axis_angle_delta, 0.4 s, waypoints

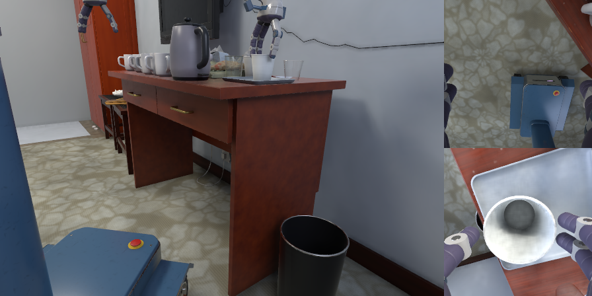R 430 -457 847, -6 10 -99, 87 50 0, 81, tips 0 -50 146, 12 49 147, -12 49 147. L 658 224 941, 0 0 -100, 0 -100 0, 126, tips 0 75 145, 12 -74 147, -12 -74 147. Camera -422 -472 825, 94 15 -32, 17 -99 1

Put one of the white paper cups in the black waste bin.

right position: 0.1 0.1 -1.8; rotation: -0.94 -0.05 0.35 0.2; gripper: 7.2; thumb: 0.0 0.3 0.0; index: 0.0 -0.6 0.0; middle: 0.0 -0.6 0.0
left position: 0.1 0.1 -0.1; rotation: -0.87 -0.49 0.04 0.1
